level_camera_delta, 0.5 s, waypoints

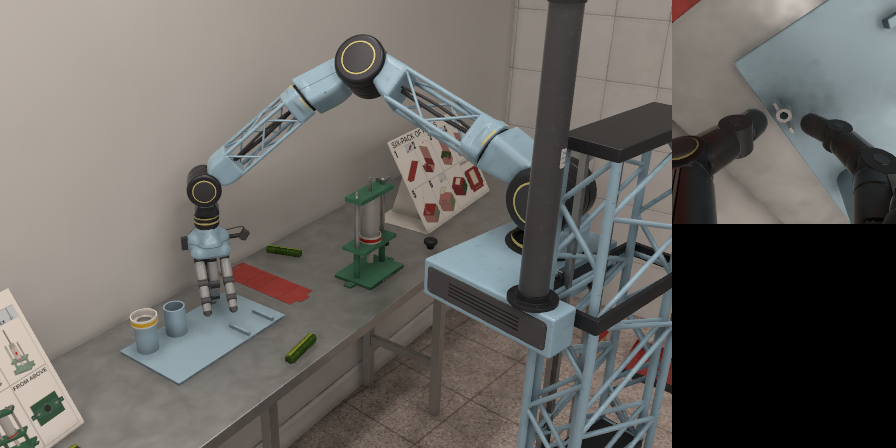R -322 902 1576, -2 100 -1, 32 -1 -95, 30, tips 0 -27 176, 30 125 157, 0 26 178, -30 125 157. Base. Camera 1729, -1 42 91, 100 1 0

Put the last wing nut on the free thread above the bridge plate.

R500519500500500500501t500501500i500500500m500500500r500500500
